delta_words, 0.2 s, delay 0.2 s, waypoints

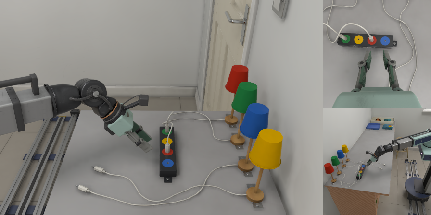R -38 605 705, 62 78 6, 10 0 -100, 32. Camera 692, 1 56 83, 100 -1 0

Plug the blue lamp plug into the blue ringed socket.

R left 47 up 11 near 25 cw 7 tipleft 12
